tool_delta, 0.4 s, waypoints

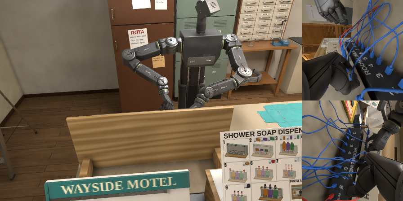R 52 834 1138, -43 68 -59, 81 0 -59, 16, tips 14 19 90, 14 60 91, 5 37 62, -9 34 55, -18 33 50. L 202 825 1021, 0 71 -71, 100 2 2, 0, tips 17 -31 89, 16 -46 91, 5 -37 55, -8 -34 50, -18 -34 45. Base. Camera 1019, -2 54 84, 100 4 0

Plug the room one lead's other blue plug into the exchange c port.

R500501501500500500501t500500500i500500500m500500500r500500499l500500500 L500502494500500500506t497507502i499492501m500501506r500499504l500501505 B500500500
